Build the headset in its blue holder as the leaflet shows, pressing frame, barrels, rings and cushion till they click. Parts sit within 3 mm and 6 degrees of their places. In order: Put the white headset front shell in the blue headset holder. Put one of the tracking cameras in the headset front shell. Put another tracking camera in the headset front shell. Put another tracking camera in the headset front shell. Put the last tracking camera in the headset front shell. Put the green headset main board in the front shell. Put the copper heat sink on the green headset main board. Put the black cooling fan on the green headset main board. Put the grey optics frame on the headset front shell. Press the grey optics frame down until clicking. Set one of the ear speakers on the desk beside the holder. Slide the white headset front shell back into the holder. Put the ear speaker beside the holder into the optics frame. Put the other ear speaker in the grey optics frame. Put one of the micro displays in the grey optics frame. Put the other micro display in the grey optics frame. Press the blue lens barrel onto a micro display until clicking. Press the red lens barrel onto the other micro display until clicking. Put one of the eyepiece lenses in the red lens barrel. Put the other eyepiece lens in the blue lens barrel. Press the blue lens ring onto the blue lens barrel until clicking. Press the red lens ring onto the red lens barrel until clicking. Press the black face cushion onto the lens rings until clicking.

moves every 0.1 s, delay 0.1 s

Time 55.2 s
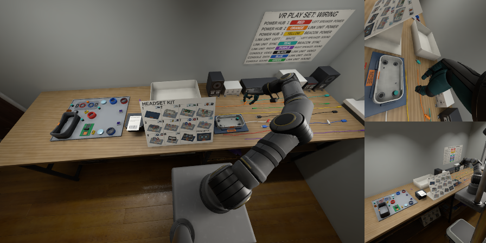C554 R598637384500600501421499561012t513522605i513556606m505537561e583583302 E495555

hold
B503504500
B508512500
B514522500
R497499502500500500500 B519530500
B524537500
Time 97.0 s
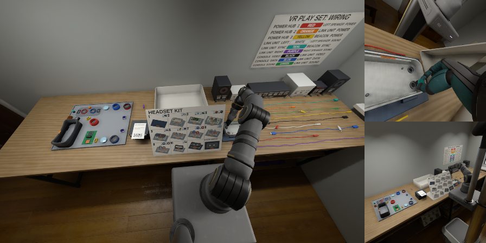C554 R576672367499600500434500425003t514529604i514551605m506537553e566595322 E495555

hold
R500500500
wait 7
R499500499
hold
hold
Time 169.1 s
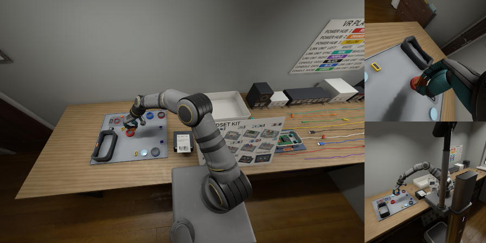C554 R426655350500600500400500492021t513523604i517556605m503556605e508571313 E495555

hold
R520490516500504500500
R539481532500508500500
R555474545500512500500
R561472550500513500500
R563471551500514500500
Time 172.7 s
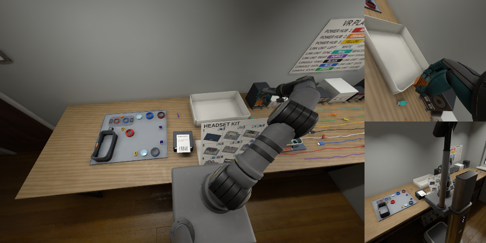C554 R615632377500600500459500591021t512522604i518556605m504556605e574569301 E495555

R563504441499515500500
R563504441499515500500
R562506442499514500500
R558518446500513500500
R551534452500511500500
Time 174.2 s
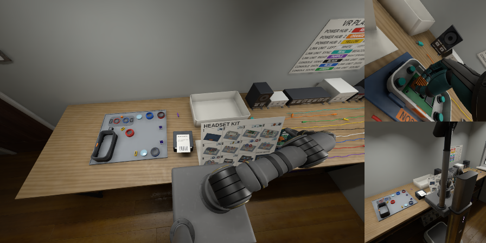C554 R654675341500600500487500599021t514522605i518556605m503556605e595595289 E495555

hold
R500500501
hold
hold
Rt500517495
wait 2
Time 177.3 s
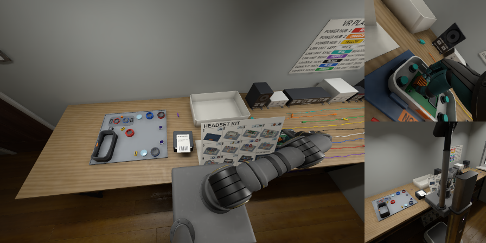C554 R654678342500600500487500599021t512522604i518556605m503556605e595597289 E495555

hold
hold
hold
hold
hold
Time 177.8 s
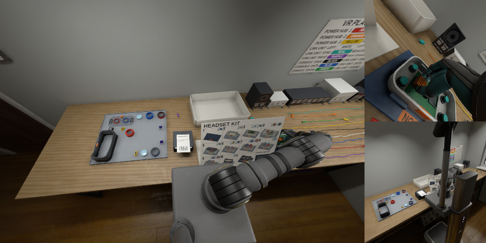C554 R654678342500600500487500599021t512522604i518556605m503556605e595597289 E495555

hold
R500499500500501500500
R500499500500502500500
R501499499
hold
R500501500
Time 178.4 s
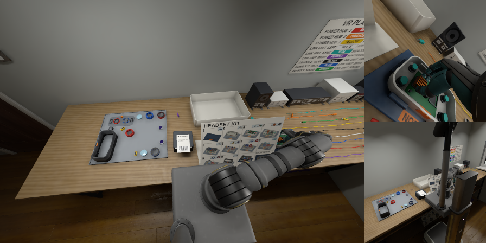C554 R654678342500600500489500599021t512522604i518556605m503556605e595597289 E495555

hold
R499502501
R499502501
hold
hold
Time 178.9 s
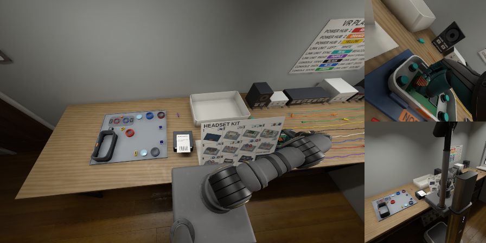C554 R654678342500600500489500599021t512522604i518556605m503556605e595597289 E495555

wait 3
Rt501508498i499495499m501497499
Rt501500500i500499500m500499500
R500499500t500499500i500501500m500501500
Rt500499500i500502500m500502500
R500498500t500499500i500502500m500503500
R500496500t500498500i500503500m500503500
R499492501t500493500i500506500m500506500
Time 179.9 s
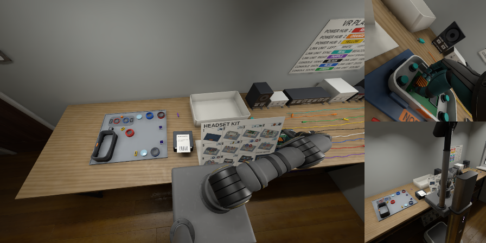C554 R654678342500600500489500599026t513520605i517558605m503559605e595597289 E495555

R499485501t500494500
R499465501
R500443500
R500426500
R499417500
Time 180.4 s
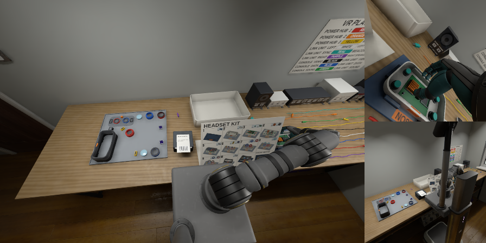C554 R654667342500600500489500599038t512514605i518564605m503564605e594591289 E495555

R495416504
R489419510
R474434523500496500500
R460453537500492500500
R448473549500488500500
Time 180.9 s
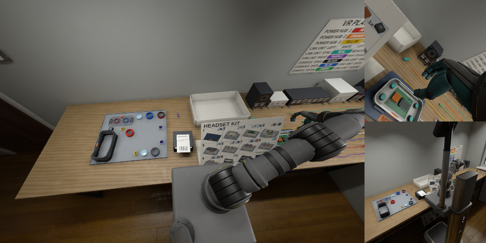C554 R650637346500600500487500599038t512514605i517564605m503564605e587576288 E495555

R441487555500487500500
R438495558500486500500
R437498559500486500500
R436499559500486501500
R435499558500486501500
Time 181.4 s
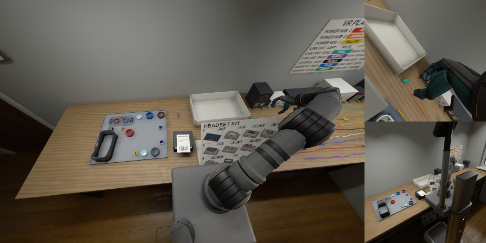C554 R628632367500600500470500595038t512514605i518564605m503564605e579569295 E495555

R433500554500486500500
R429500549500486500500
R425500542500486500500
R422499535500486500500
R419499530500486500500
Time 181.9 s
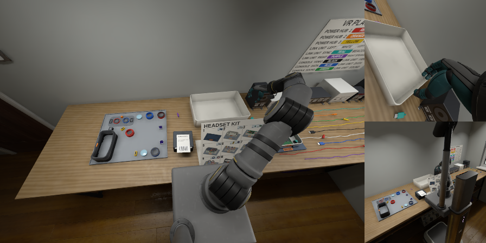C554 R601632387500600500453500588038t512514605i517564605m503564605e571569304 E495555

R418499528500486500500
R417499526500486500500
R417499525500486500500
R417499524501486501500
R416500521500486501500
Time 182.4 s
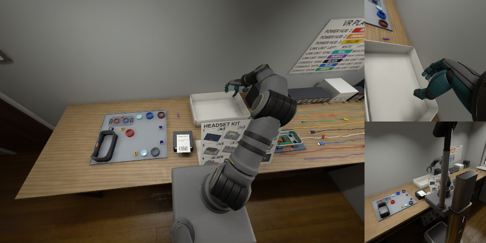C554 R570632398500600500437500578038t512514605i518564605m503564605e561566308 E495555

R416500515500486500500
R415500508500486500500
R415499499500486500500
R415499493500486500500
R415499489500486500500
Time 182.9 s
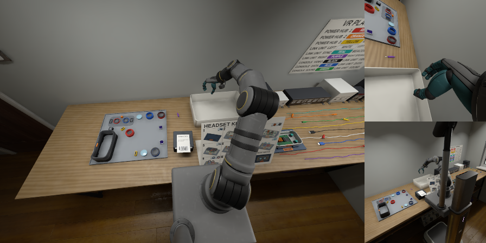C554 R537632402500600500424500564038t512514605i518564605m503564605e551565313 E495555

R415499488500486501500
R415500487500486501500e470496502
R415500486500486501500e469499503
R416500483500486500500
R417500478501486500500
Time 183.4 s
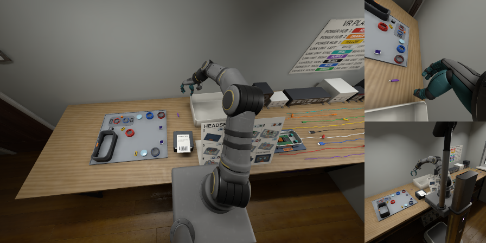C554 R504632398500600500413500549038t512514605i518564605m503564605e541563313 E495555

R420501470500486500500
R423502463500486500500
R426503457500485501500
R428503454500485501500
R430503452500485501500
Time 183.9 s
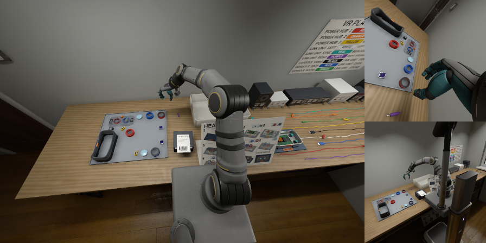C554 R473633386500600500405500531038t512514605i518564605m503564605e530562313 E495555

R430504452500486500500
R430507452500486500500
R433514454500486500500
R445532462500489500500
R459552471
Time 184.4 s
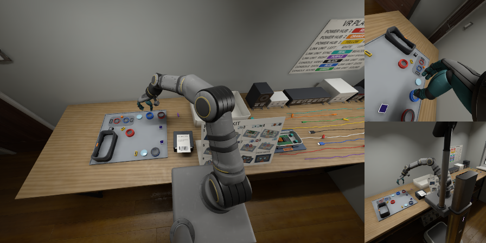C554 R446636368500600500401500513038t512514605i518564605m503564605e520562311 E495555

R476568483500496501500
R488574491
R497557496
hold
R501513499
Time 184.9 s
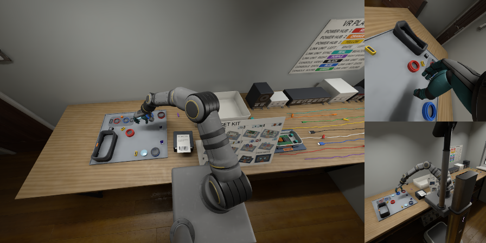C554 R437660362500600500400500508038t512514605i518564605m503564605e514572317 E495555

R501504500
hold
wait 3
R502499500
hold
hold
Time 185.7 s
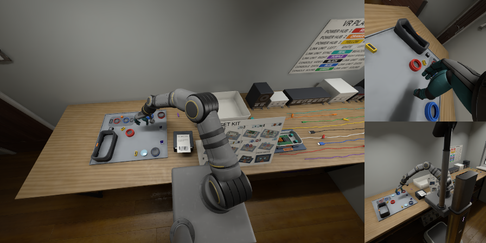C554 R437662362500600500400500508038t512514605i518564605m503564605e514574318 E495555

hold
B500501500
B500508500
B500520501
B499535501
B499547501
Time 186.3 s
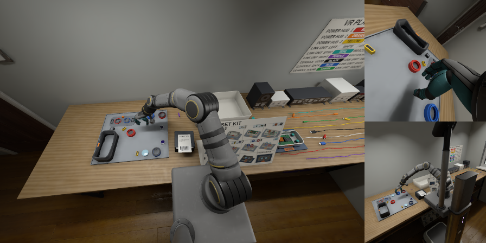C554 R437662362499600500400499508038t512514605i518564605m503564605e513574318 E495555

B499555502
B499560502
B498560502
B498556502
B499549502
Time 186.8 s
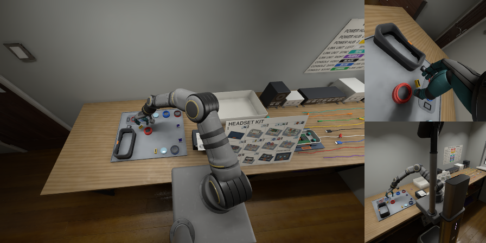C554 R438662362500600500400500508038t512514605i518564605m503564605e514574318 E495555

B499538501
B500524500
hold
hold
hold
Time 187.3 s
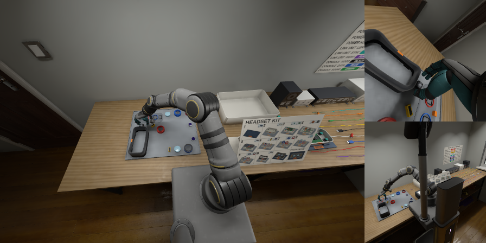C554 R438662362500600500400500508038t512514605i518564605m503564605e515574318 E495555

hold
R499500500
hold
hold
R491509509
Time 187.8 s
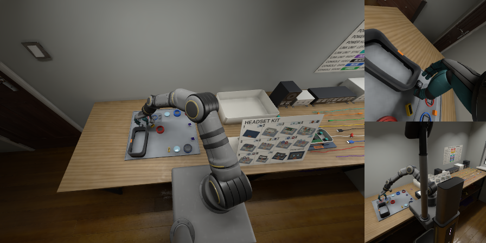C554 R437662362500600500400500508038t512514605i518564605m503564605e514574318 E495555

R480519518
R472529524
R471533525
R477531520
R484527515
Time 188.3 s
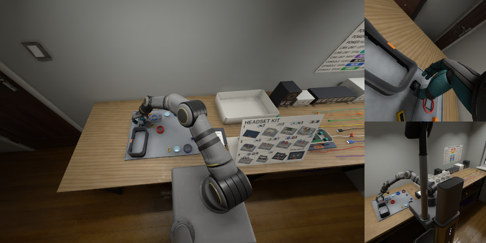C554 R429670369500600500400500508038t512514605i518564605m503564605e507586321 E495555

R491519509
R496512504
R499506502
hold
R501501500
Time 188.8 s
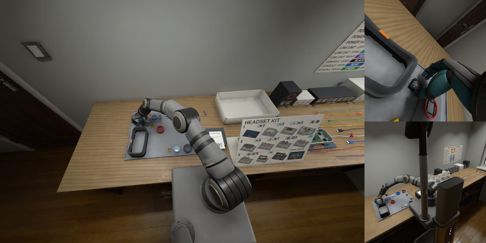C554 R426677372500600500400500508038t512514605i518564605m503564605e502597322 E495555

hold
hold
hold
R502503499500499500500
R504507497
R504511497
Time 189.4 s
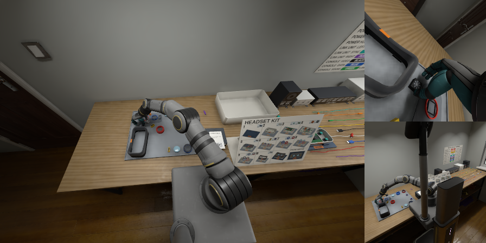C554 R426677372500600500400500507038t512514605i518564605m503564605e502597322 E495555

R503512498
R502509500
hold
R501502500
hold
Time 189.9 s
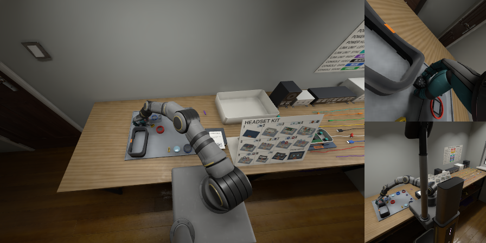C554 R427681371500600500400500507038t512514605i518564605m503564605e503599322 E495555

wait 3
Rt500506500i500495500m500495500
hold
Rt500506500i500495500m500495500
Rt500505500i500495500m500495500
Rt500505500i500495500m500495500
